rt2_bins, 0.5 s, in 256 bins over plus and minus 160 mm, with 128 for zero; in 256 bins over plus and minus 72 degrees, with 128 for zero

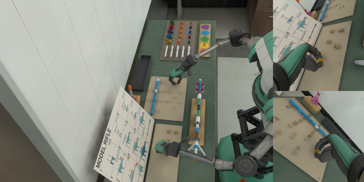R 548 -334 799, 0 -1 -100, 100 7 0, 10, tips 15 32 124, 25 57 125, 5 58 125, -10 43 56, -22 42 51. L 610 218 800, 1 0 -100, -64 77 0, 12, tips 15 -32 124, 24 -58 126, 6 -59 125, -10 -43 56, -22 -42 51. Base. Camera 540 981 2188, 15 -66 -74, -99 -9 -12

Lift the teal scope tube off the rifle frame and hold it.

0 129 182 198 128 129 142 160 128 119 128 127 140 128 129 139 128 128 126 132 128 126 134 89 90 194 128 127 150 160 128 137 128 128 119 128 128 117 128 128 129 135 128 129 134 128 128 128
